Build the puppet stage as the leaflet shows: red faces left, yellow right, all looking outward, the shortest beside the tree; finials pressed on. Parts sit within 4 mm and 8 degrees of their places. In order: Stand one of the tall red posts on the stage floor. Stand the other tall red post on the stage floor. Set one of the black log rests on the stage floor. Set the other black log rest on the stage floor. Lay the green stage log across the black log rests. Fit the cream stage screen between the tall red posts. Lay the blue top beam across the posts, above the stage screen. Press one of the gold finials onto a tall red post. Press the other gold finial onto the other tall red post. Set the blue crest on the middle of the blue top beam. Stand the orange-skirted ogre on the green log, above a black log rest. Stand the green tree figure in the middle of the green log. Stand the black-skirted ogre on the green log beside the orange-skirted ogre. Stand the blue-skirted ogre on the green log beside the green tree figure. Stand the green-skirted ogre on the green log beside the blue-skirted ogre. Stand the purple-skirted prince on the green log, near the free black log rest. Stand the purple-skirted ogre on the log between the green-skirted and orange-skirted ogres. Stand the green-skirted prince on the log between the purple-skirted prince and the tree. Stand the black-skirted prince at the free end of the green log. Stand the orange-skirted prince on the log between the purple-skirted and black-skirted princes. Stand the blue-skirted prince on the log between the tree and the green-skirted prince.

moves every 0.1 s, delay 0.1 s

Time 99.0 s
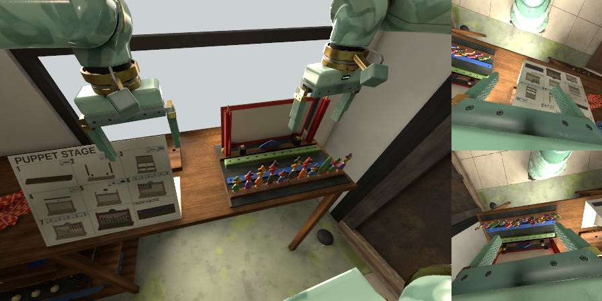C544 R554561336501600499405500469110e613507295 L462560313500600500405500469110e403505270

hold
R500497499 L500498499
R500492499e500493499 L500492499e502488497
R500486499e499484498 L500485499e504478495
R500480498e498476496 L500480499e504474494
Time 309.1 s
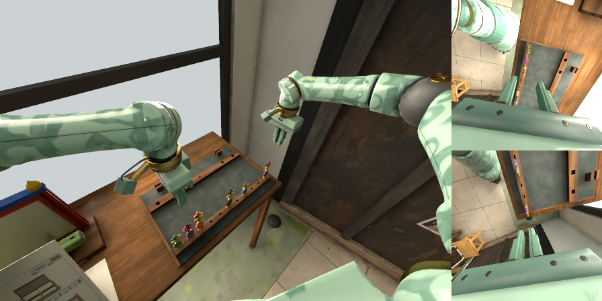C544 R551612377500600500435500576010e593537320 L471597310500600500434500576040e405536282

hold
R498513499500500500530 L500514499
R495527498 L500529499
R493539497 L500541499
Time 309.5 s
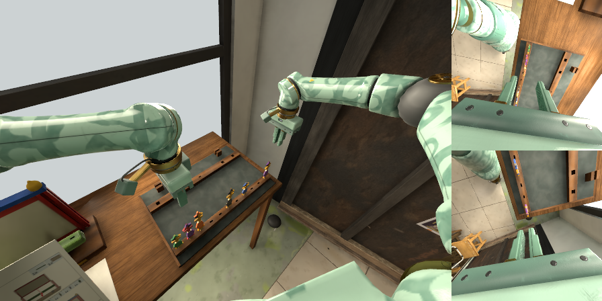C544 R551614377500600500435500576018e592538321 L471600310500600500434500575040e404538282

R492545497500499499500 L500547498
R494545497 L500550497
R496540497 L500550498
R498529498 L499548498
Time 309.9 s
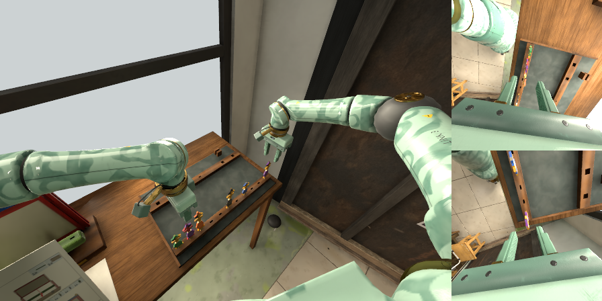C544 R548635375501600500434501575040e586550323 L471623309500600499434501576040e406556281

R500518499 L499542499
R500509500 L500531499
L500519499
L500509499
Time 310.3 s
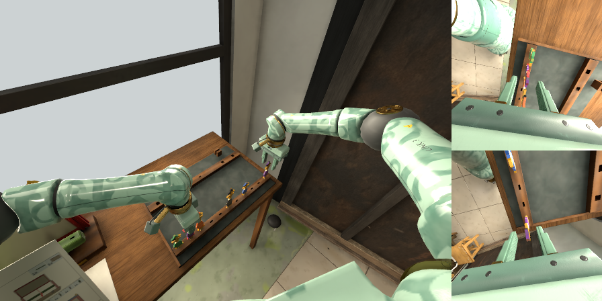C544 R547642375501600500434500575040e584554323 L471639309500600499434501575040e408564279

hold
hold
L500499500
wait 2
R500499499500500500460 L500499500500500500460
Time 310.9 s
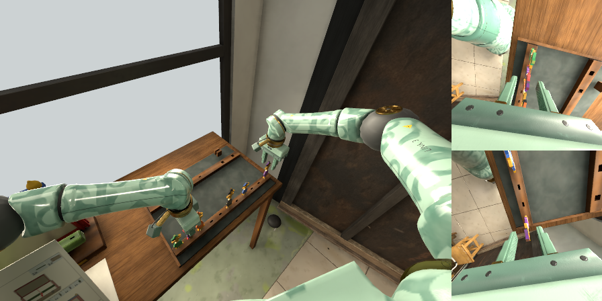C544 R547642375501600500434500575040e584554323 L471641309501600500434501575040e408566279

hold
hold
hold
hold
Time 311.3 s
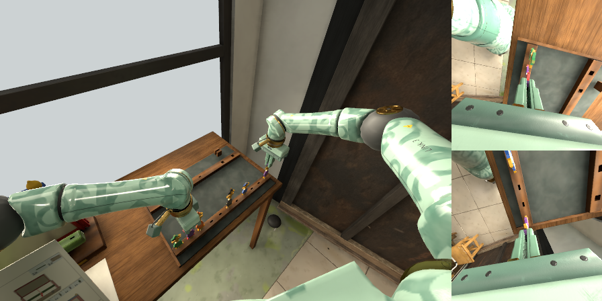C544 R547642375500600500434500575004e584553323 L471641309501600500434501575004e408566279

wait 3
R501491500 L500491499
R500482499 L499482500
R496472496500502500500 L496473504500502500500e494486502
R490467492500504500500 L492466510500504500500e493482502
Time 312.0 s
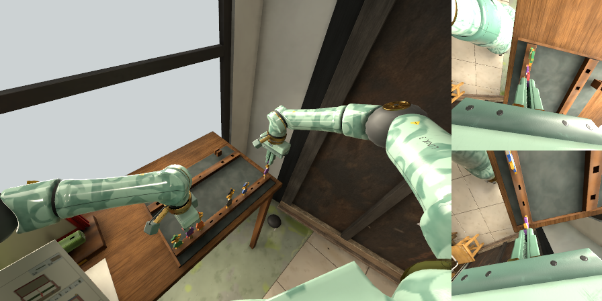C544 R547637375500600500434500575004e586551323 L470636310501600500435500576004e407563279

R482466486499509500500 L487463516500508500500
R474468480499513500500 L483462521500512500500
R471471477500515500500 L482462522499515501500
R472473478500516501500 L483462522500516501500
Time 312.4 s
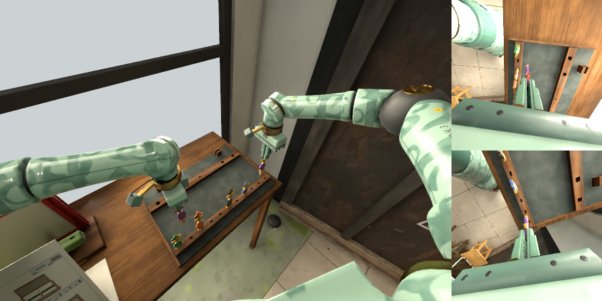C544 R538622368501600500447500585004e588543323 L464619318501600500447501585004e404554280

R473474479499516501500 L484463522500517500500
R473474479499516501500 L484464521500517500500
R472474479499516500500 L483465521500516500500
R472474478499516500500 L483464521500516501500
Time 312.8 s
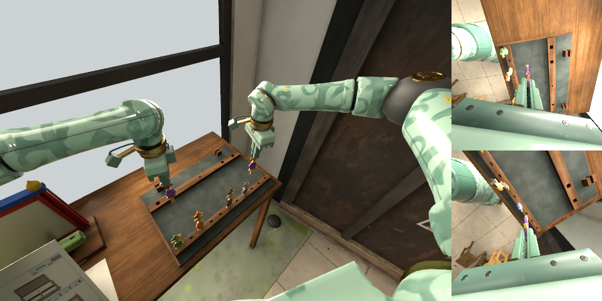C544 R526611359500600500470500595004e587538323 L457603327501600500470501596004e402545280

R471473478500516500500 L482462522501516501500
R471473477500515500500 L483462522501514500500
R475476480500511500500 L486468519500510500500
R481482485499507500500 L489475514500507500500
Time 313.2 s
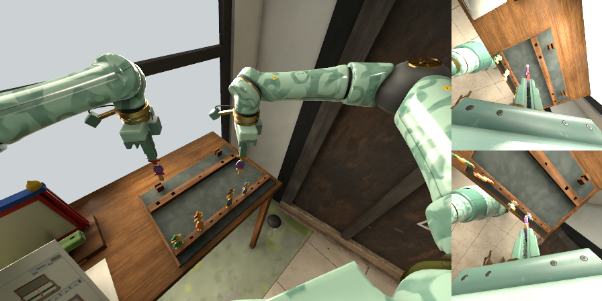C544 R513599349500600500493500600004e581533325 L449586337501600500493500600004e403537281

R490490492 L494487507
R497497497500501501500 L499496502
R500499499
hold
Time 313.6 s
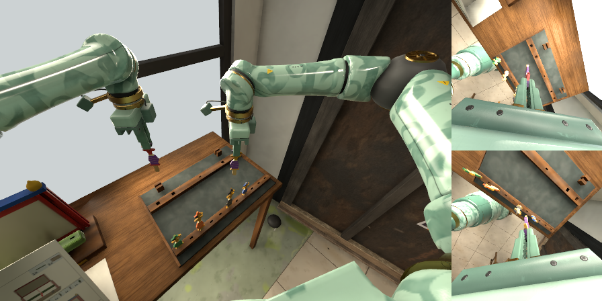C544 R509595346500600500497500600004e578530326 L447582340500600500497500600004e405534282

hold
B501504506
B502512517
B502521529
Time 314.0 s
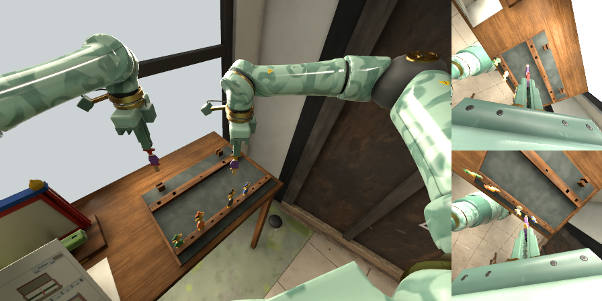C544 R509595346499600500497500600004e578530325 L447582340500600500497500600004e405534282

B503529540
B504536551
B504542559
B504547565
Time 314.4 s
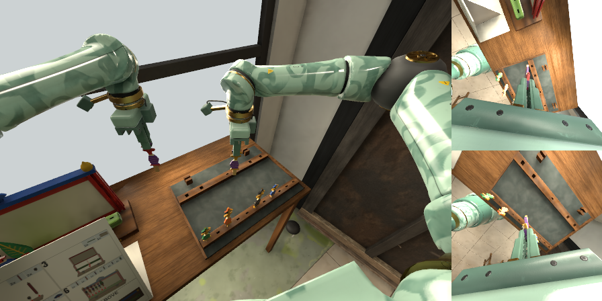C544 R509595346499600500497500600004e583530324 L447582340500600500497500600004e409534284

L499499498 B505551570
B505553574
B504553575
B504553574
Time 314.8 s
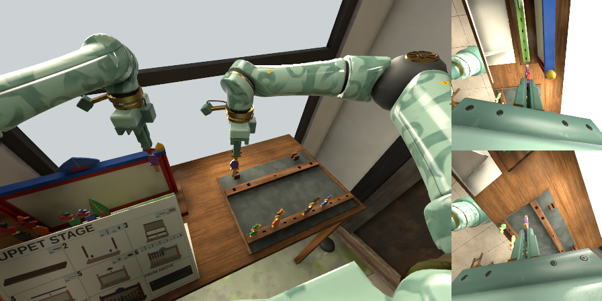C544 R510595346500600500497500600004e584530323 L447582340501600500497500600004e410534285

B505551572
B504547567
L501499500500500501500 B504542560
L502499499 B504537551
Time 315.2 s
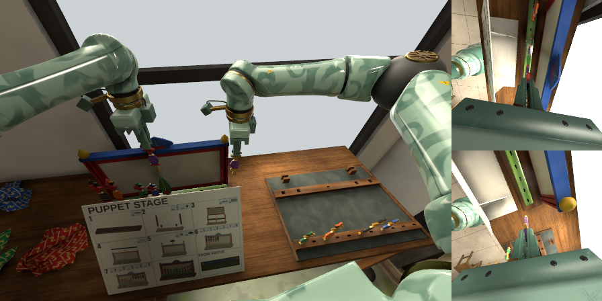C544 R510595346500600500497500600004e584530324 L447582340501600500497500600004e409534284

B504530541
B503522531
B502514520
hold
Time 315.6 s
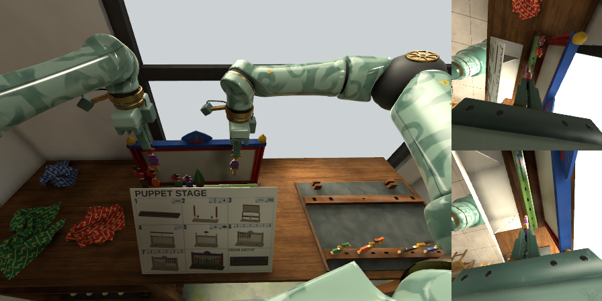C544 R510595346500600500497500600004e579530326 L447582340500600500497500600004e406534282

hold
hold
hold
hold
